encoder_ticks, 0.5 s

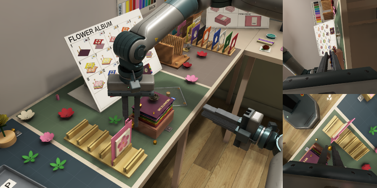R joints 97 6 -111 86 -81 71 -47, 604 46 81, -1 -1 -100, 83 56 -1, 19. L joints 7 -1 -80 109 -79 -78 -22, 430 -147 79, 100 -9 0, 0 0 -100, 16. Torso joints 697. Base. Camera 258 531 631, 44 -68 -59, -83 -56 2
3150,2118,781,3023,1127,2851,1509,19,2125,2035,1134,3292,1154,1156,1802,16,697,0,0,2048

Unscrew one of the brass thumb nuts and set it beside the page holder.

3101,2104,735,3000,1091,2789,1896,14,2125,2036,1134,3291,1154,1156,1803,16,697,0,0,2048
